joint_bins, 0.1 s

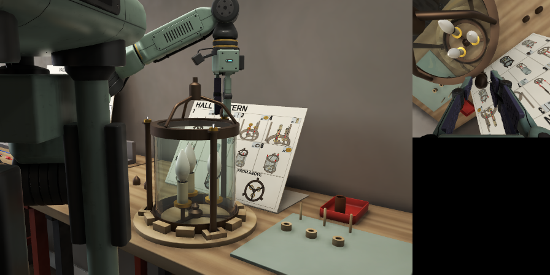R joints -13 114 63 88 64 115 164, 594 -275 271, 0 0 -100, 95 31 0, 36. Torso joints 608. Base. Camera -378 -348 367, 98 12 -18, 12 -99 0

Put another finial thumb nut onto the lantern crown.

128 131 128 125 126 128 130 76 128 128 128 128
